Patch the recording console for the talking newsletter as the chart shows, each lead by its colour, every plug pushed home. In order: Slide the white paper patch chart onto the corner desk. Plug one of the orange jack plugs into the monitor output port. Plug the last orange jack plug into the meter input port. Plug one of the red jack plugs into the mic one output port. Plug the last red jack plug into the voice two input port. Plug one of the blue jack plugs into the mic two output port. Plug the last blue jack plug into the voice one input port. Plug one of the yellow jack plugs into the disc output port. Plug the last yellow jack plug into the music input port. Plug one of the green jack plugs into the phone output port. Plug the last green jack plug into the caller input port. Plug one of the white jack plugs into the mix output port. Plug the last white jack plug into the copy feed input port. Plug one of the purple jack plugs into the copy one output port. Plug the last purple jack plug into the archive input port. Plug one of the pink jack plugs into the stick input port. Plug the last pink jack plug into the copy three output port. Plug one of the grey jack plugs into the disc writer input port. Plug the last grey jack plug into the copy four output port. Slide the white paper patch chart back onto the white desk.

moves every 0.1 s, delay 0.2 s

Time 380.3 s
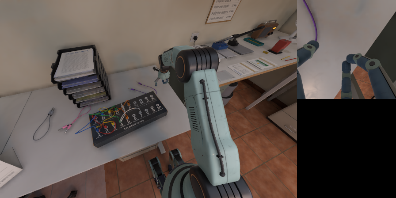C552 R531644413508597524591483537040t500434646i507504647m492504647e537545320

R500500500
hold
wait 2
R494489501500496499500t500519500i509506500m491506500
R488479503500490498500
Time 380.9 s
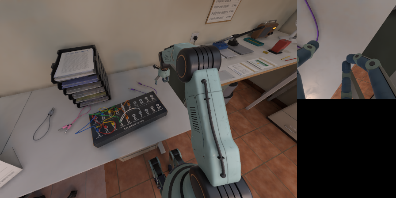C552 R531642413508597524591483537040t500434646i507504647m492504647e537545320

R483482504499480497500t500517500m492505500
R481491504498471496500t500512500
R481497505498467495500t500512500
R482499504498466495500t500512500i501500500
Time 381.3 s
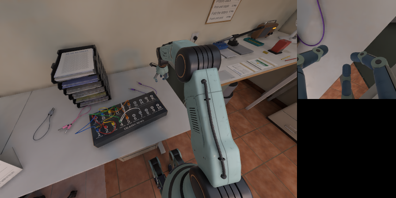C552 R524635414506597524576480562039t500454647i516510646m484510647e535544319

R483500504499466495500t500512500
R484500504499467496500t500512500
R484501504500467496500t500513500
R485502503500467495500t500504500i499499500m501499500
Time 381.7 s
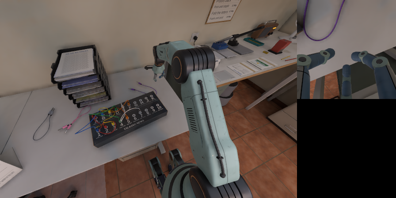C552 R516635416501597524535477591030t500470647i517510647m483510647e533546320

R485501503501467495500t500507496i489493494m511493494
R486501503501466496500t500504500i501500500m499500500
R487502503501466496500t500509497i492495496m508495496
R487503503502467496500t500515494i485492491m515492491
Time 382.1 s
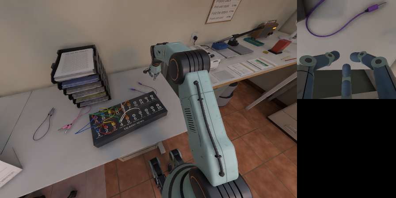C552 R510636418496597524484476596015t500479645i511506644m489506644e531549321

R487503503503467495500t500500501i504503502m496503502
R486502504503467495500
R486502504503466496500
R486503503503467496500
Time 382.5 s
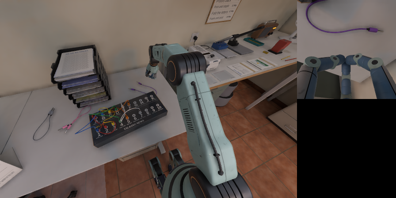C552 R504637419491597524438476574012t500484645i511506644m489507645e530551323

R487502502504467495500
R486502503505467495500
R486503503505467496500
R486504503505466496500
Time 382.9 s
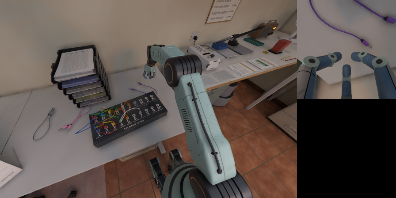C552 R498638420486596524408478533022t500481646i516510646m484510647e528554324

R486503504506467496500
R485504504506468496500
R484504503507467496500
R484504504507467496500
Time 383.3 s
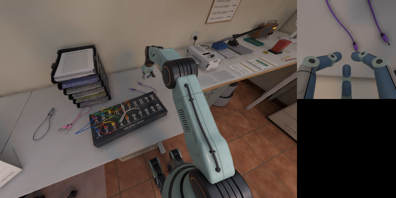C552 R491639422480595523403484483022t500481647i516510646m484510647e527559326

R483506504508467496500
R482508504508469496500
R483512504507473497500
R484514504506479498500
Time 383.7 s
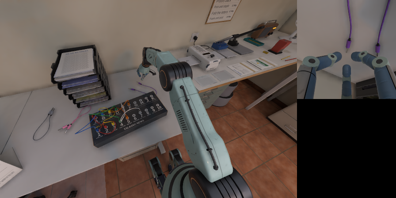C552 R483642423475594523422495437022t500481647i516510646m484510647e524564328

R490510502503488499500
hold
hold
hold
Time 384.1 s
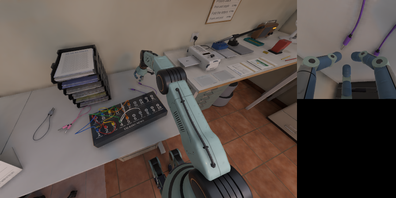C552 R479646424473594522437500423022t500481647i516510646m484510647e523570329

Rt500489500i492495500m508495500
Ri491495500m509494500
Ri491495500
hold
hold
